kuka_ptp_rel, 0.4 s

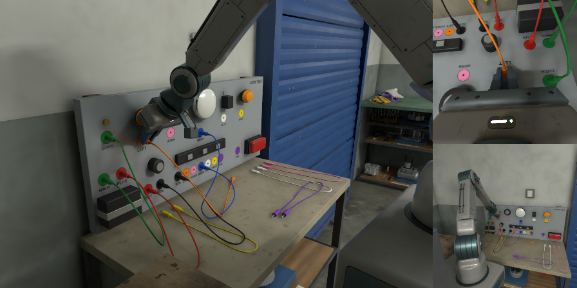R joints -37 36 -20 103 -1 -1 18, 692 209 236, 70 10 -71, -14 99 0, 11. Torso joints 565. Base. Camera 7 620 453, 69 -66 -29, -69 -72 0

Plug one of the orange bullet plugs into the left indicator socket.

PTP_REL {A1 0.05, A2 0.09, A3 0.03, A4 -0.05, A5 0.00, A6 -0.02, A7 -0.01}
GRIP(23.5)
SET_base({forward -0.4, left 0.0, turn_left 0.03})
